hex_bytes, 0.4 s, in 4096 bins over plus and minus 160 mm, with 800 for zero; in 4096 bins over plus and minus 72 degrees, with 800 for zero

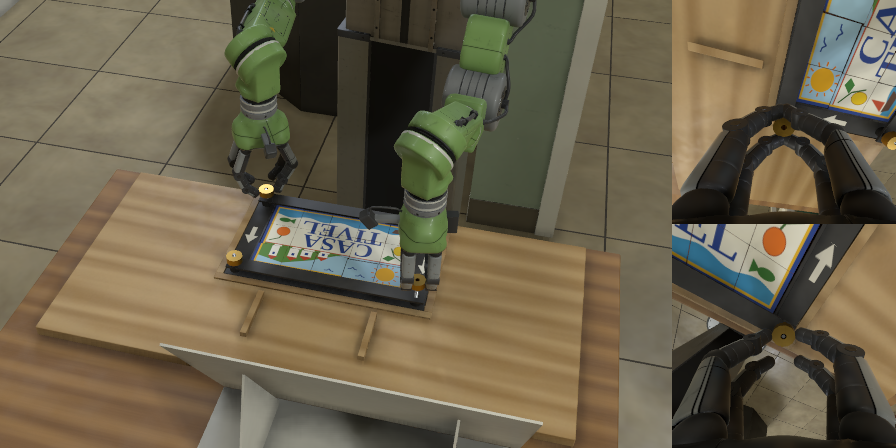R -119 947 1176, 0 100 0, -95 0 -30, 23, tips 18 -20 147, 18 20 147, -18 19 146, -18 -19 147. L 130 933 924, 0 100 0, 4 0 100, 0, tips 19 3 146, 18 -4 146, -18 -3 145, -18 4 145. Base. Camera 1004, 0 66 75, 100 -1 0

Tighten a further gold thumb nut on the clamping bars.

8067D28088027FE975F7B8008BD7B48006EF78B8006FA78980091578A7FE7FE89B805806572FF67FB82781C8007B382E8007B782A80083F82B800800800
